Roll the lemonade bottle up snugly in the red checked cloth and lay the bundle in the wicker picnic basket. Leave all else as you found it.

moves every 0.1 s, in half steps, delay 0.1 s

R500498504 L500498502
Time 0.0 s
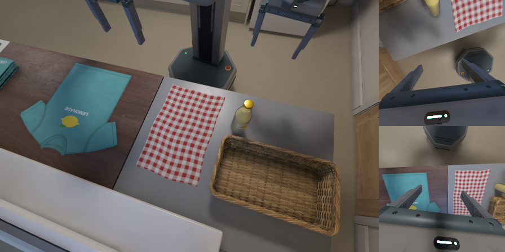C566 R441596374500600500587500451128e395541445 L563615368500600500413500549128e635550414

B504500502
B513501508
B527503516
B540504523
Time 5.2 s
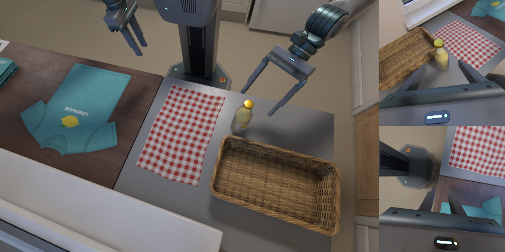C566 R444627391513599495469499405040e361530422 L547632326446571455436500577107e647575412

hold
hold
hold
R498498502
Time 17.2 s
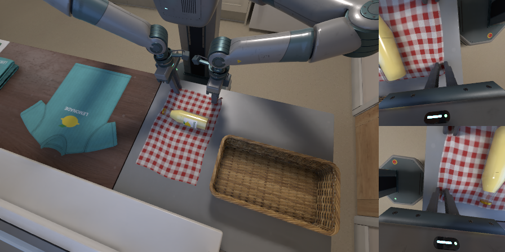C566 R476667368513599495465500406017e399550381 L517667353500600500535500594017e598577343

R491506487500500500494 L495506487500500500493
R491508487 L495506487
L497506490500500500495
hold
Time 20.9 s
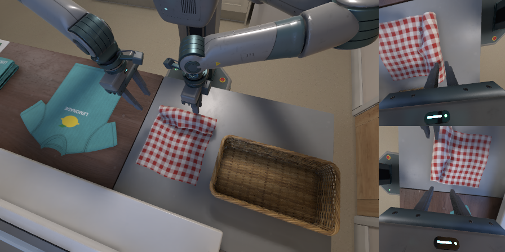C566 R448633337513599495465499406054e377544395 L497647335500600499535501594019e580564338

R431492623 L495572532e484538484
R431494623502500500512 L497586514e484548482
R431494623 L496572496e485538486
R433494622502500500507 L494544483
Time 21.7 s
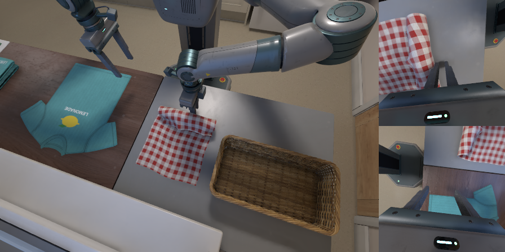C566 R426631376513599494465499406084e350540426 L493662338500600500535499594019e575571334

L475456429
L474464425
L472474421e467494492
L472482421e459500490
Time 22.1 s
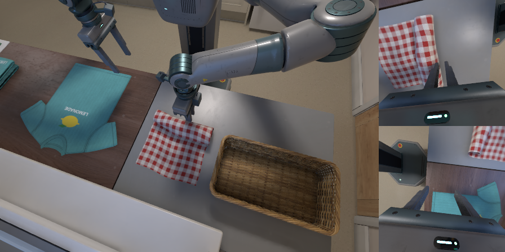C566 R424631379513599495465499406084e348541429 L489655327500600501535499594019e572569334

L470490418e457502489
L470496418
L470500420
L472502423
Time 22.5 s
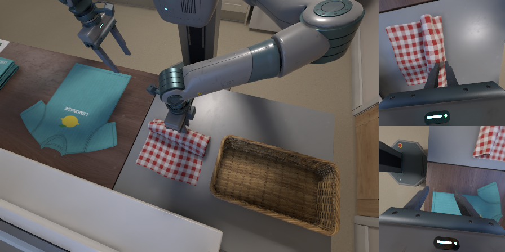C566 R424631379513599495465500406084e348541429 L484652313500600501535499594019e565568332

L475502431
L478502439
L483500452
L486500462e468506495
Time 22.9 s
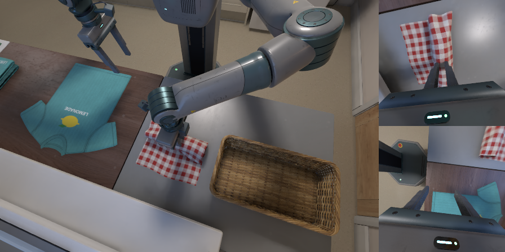C566 R424631379513599495465500406084e348541429 L480652301500600501535499594019e558571331

L491496473e476500498
L496488483
L502468500
L505450513
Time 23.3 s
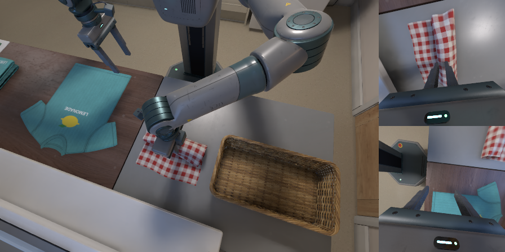C566 R424631379513599495465500406084e348541429 L478652295500600501535499594019e554571330

L507454515
hold
hold
hold
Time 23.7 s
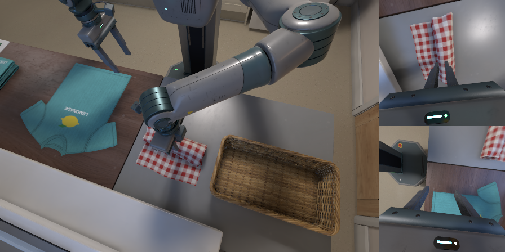C566 R424631380513599495465500406084e348541429 L478645297500600500535500594019e556568331

hold
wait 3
L502498504
R502498502
hold
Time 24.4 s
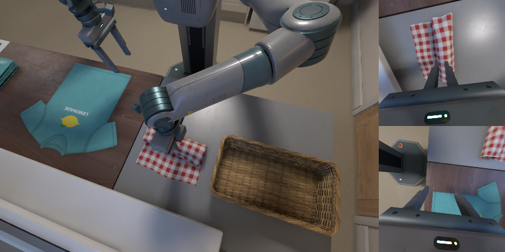C566 R424631379513599495465500406084e348541429 L478645297500600500535500594019e556568331

hold
hold
L513502530
L524506561e536496506
L533512588e551494509
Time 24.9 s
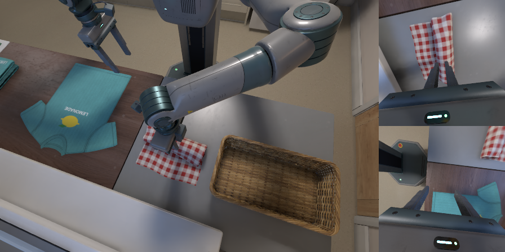C566 R424631379513599495465500406084e348541429 L479646298500600500535500594019e556568331

L536518596e553492512
L530536578
L521556552
L509578527
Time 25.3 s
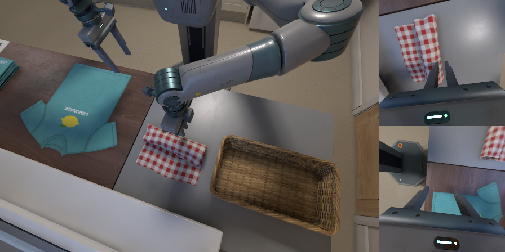C566 R424631380513599495465500406084e348541429 L484649312500600499535501594019e565566333

L503588508
L497570494
L492536479
R502498502 L486494462
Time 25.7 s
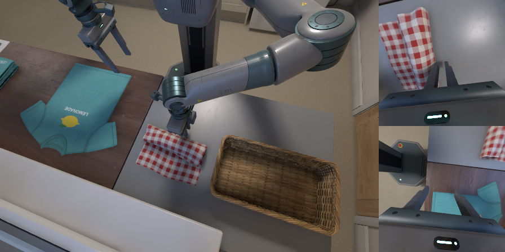C566 R424631379513599495465500406084e348541429 L485662314500600500535499594019e566574331

L481464452e472488497
L476450439e466478498
L475450433
L473458427
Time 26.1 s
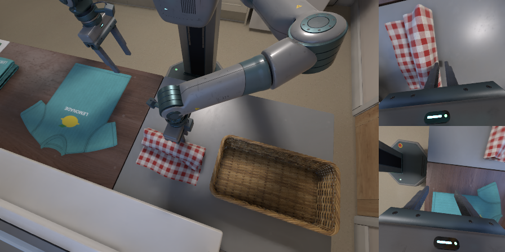C566 R425631379513599495465500406084e349541429 L482659307500600501535499594019e562573331

L472466423
L470478418
L469486416
L469494416e428518495
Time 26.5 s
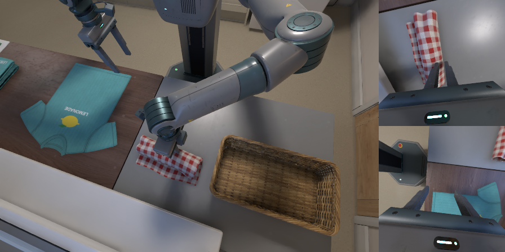C566 R425631379513599495465500406084e349541429 L477653294500600501535499594019e554572330

L471500416e422520496
L472502421e418522497
L475502427e420526500
L478502437e425528502
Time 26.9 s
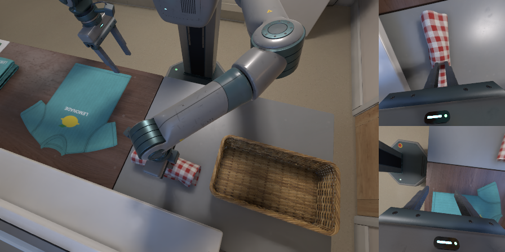C566 R424631379513599495465500406084e349541429 L472652280500600501535499594019e541575329

L481500448e431524505
L486502456e437524505
L490500465498500500506e443518506
L494490477
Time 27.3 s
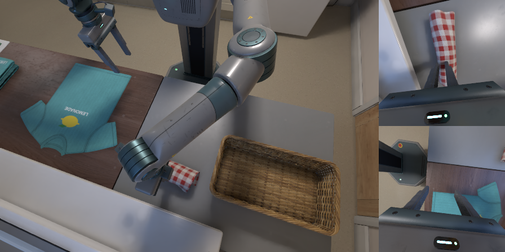C566 R424631379513599495465500406084e349541429 L468652271500600501535499594019e530578329

L499478494498500500537
L503470512
L507468529498500502540
L510474539498500502537
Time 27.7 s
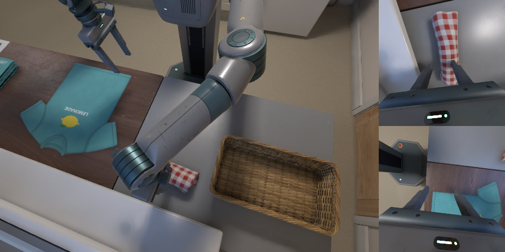C566 R424631379513599495465500406084e349541429 L468650268500600500535499594063e527578330

L510480541
L509486529500500500500
L504492517
hold
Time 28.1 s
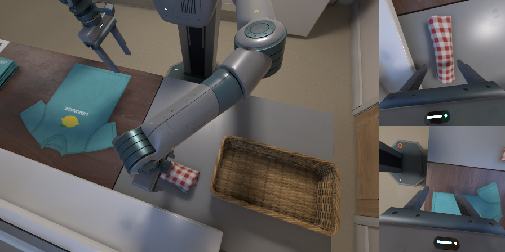C566 R425631379513599495465500406084e349541429 L469646274499600499535501594100e535574329

hold
hold
hold
L507516515
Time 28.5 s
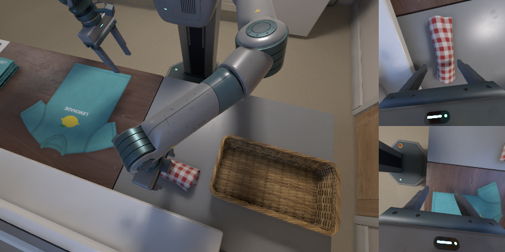C566 R424631379513599495465500406084e349541429 L469646274500600500535500594100e535574329

L511538525
L512564523e517528494
L508580515e505540492
L503584506e493546493
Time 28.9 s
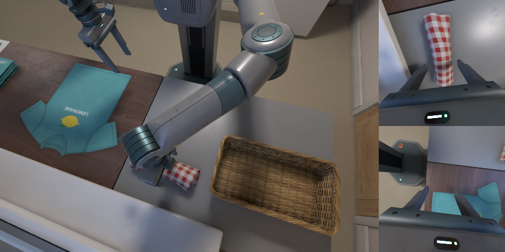C566 R425631379513599495465500406084e349541429 L470653277500600500535500594100e538575329

L502578504e489546493
L502554502500500500500
L502528502
hold
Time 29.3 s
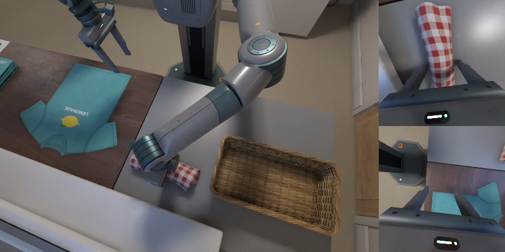C566 R424631379513599495465500406084e349541429 L470665278500600500535500594100e538582328

L500500502500500500460
L500496502500500500460
L500496502500500500460
hold
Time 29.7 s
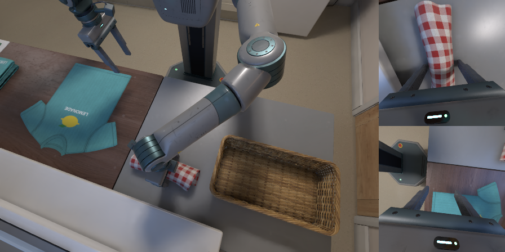C566 R424631379513599495465500406084e349541429 L470666278500600500535500594100e538583328

hold
L502498502
L502498502500500500460
L502498502500500500490
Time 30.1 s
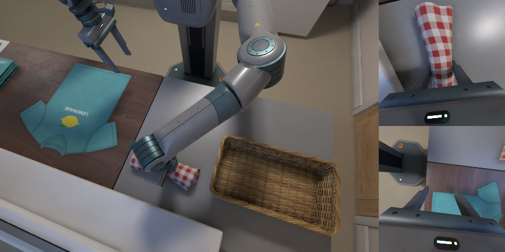C566 R424631379513599495465500406084e349541429 L470665278500600500535500594061e538582328

L502498502500500500490
L502498502500500500490
L502494502
L502468502
L502436500
L500394500
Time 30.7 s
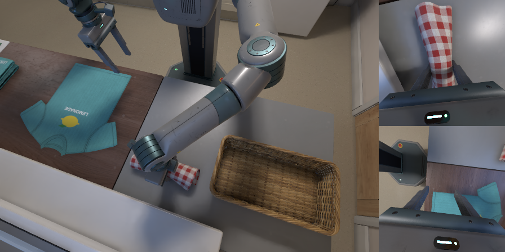C566 R424631379513599495465500406084e349541429 L470664278500600500535500594061e538582328

L500366502e491436509
L500348502e490424515
L502346502e486426517
L510354501e490434517
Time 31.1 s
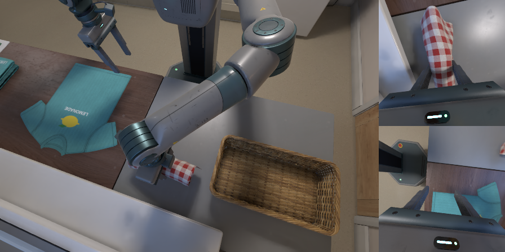C566 R425631379513599495465500406084e349541429 L470643277500600500535500594061e538572329

L522370498e496444516
L547396491e515458512
L572424485e535472508
L601454478e562486504
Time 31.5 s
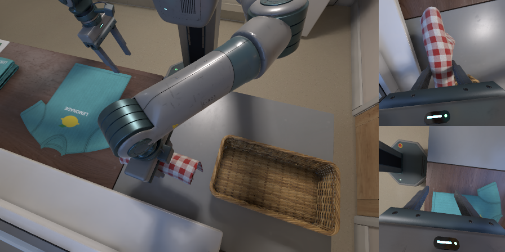C566 R424631379513599495465500406084e349541429 L474623276500600500535500594061e539562332

L624478473500498500500e578498502
L636492468e588508503
L642498467e586510505
L642500467e580512506
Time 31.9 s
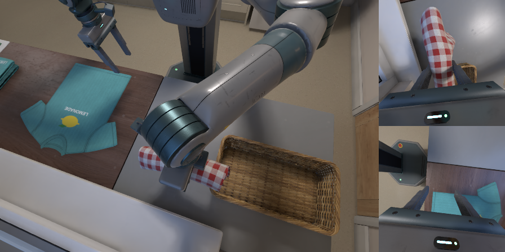C566 R425631379513599495465500406084e349541429 L494620271500600500534500594061e552560333

L642498469500498500500e577512510
L642498469e569514509
L642500469e563514511
L642502467e555514512
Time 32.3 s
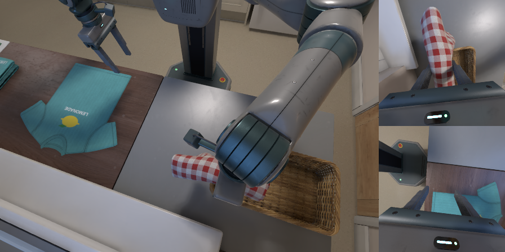C566 R425631379513599495465500406084e349541429 L518621265500600500534500594061e566562334

L642506467e547518509
L640512468e542522506
L638518470e536526504
L622520472500498498500e522524502
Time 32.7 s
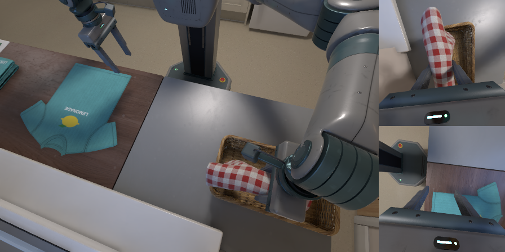C566 R425631379513599495465500406084e349541429 L541623259500600500534500594061e576564336

L601518478e512522501
L564508487e500514500
Le496510498
L508494501
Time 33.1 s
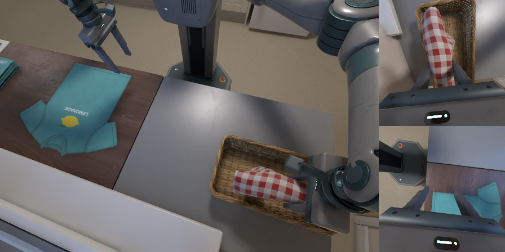C566 R425631379513599495465500406084e349541429 L557627255500600501533499595061e581568337

hold
hold
L498494504500500502500
hold
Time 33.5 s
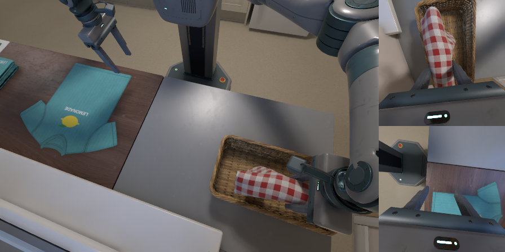C566 R425631379513599495465500406084e349540429 L558627255501600501533499594061e581568337

hold
hold
hold
hold
L498524504
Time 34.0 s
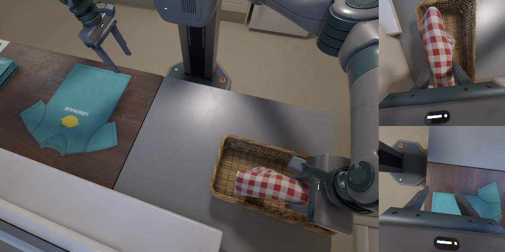C566 R425631379513599495465500406084e349540429 L558627255500600501533500594061e581568337

L500556504
L500594504e509546495
L502610504e510550497
L501606508e512548499
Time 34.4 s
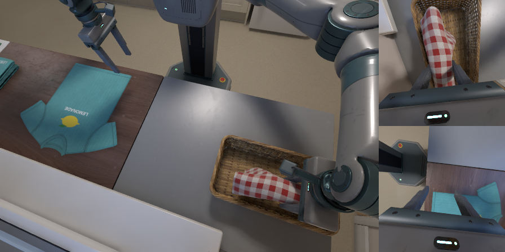C566 R425631379513599495465500406084e349540429 L558637255500600501533499594061e583572337

L502588518e520540502
L508560535
L516540554
L518530562
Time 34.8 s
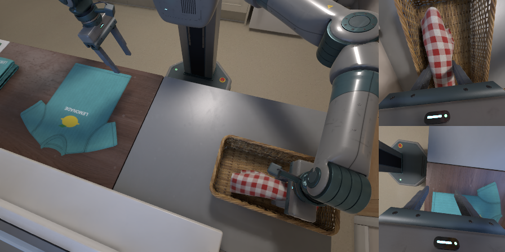C566 R425631379513599495465500406084e349541429 L559653258500600500533500594061e587579337

L518528562
L515532550
L510536539
L507534525
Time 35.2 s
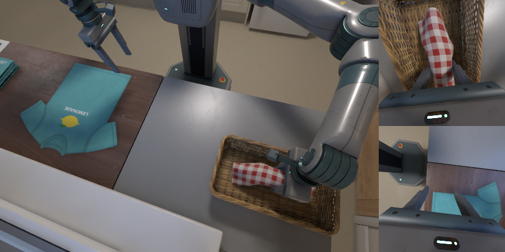C566 R425631379513599495465500406084e349541429 L562659267500600500533500594061e598581343

L502528516
L501514510
hold
hold
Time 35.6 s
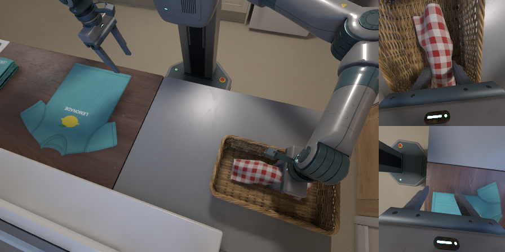C566 R425631379513599495465500406084e348541429 L563663269499600500533500595061e601583345

hold
hold
L500494502500500500500
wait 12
L500496502500500500521
hold
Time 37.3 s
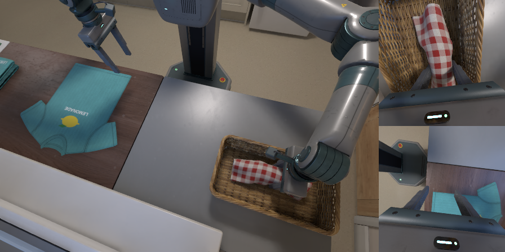C566 R425631379513599495465500406084e349541429 L563663269499600500533500595061e601583345

hold
L498498504
L498490504
L498468504
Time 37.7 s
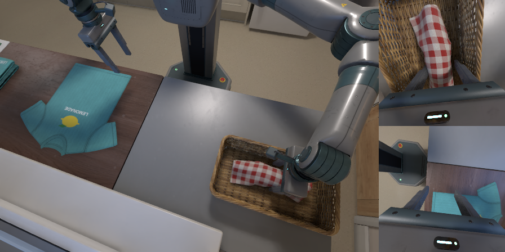C566 R425631379513599495465500406084e349541429 L563663269499600501533500595082e601583345

L500438502498500498500
L500406502
L501384506500500500504
L503374514500500500500e499448508
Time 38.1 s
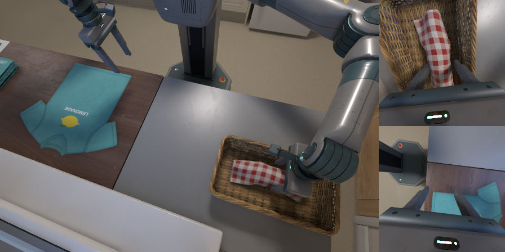C566 R425631379513599495465500406084e349541429 L563655269500600500533500595082e602581345

L507372525500500500513e507446515
L512376539e516450520
L517386546500500500506e522456524
L515404546e522470522
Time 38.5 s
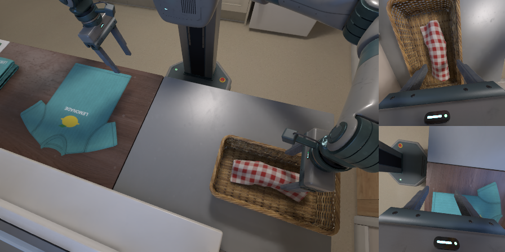C566 R425631379513599495465500406084e349541429 L564635272500600500533500595096e604572348

L512430537e514478516
L506458523
hold
hold
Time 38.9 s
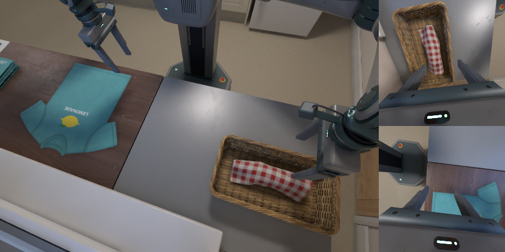C566 R425631379513599495465500406084e349541429 L566622278499600500533501594102e608568352

hold
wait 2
L498498504
hold
L496498504
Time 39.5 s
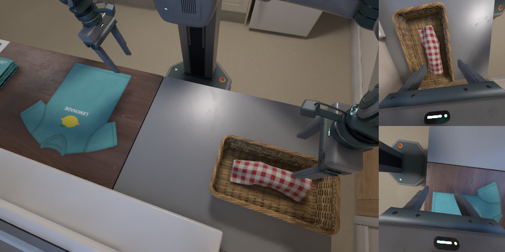C566 R425631379513599495465500406084e349541429 L566622279500600500533500594102e608568352

hold
hold
hold
hold
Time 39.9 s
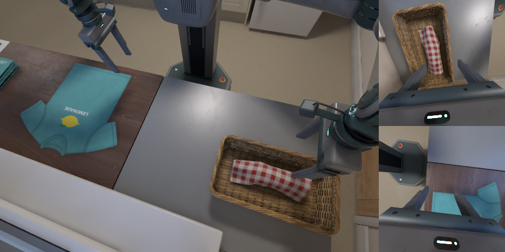C566 R425631379513599495465500406084e349541429 L566622279500600500533500594102e608568352

hold
hold
hold
hold
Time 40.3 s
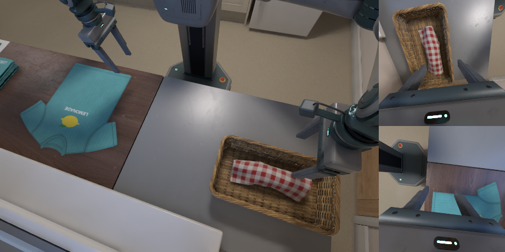C566 R425631379513599495465500406084e349541429 L566622279500600500533500594102e608568352

hold
hold
hold
hold
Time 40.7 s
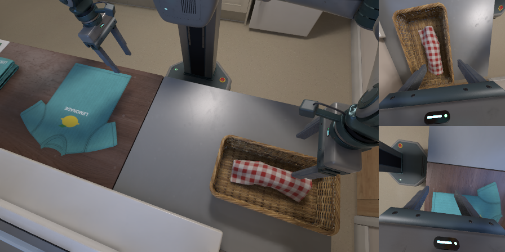C566 R425631379513599495465500406084e349541429 L566622279500600500533500594102e608568352

done
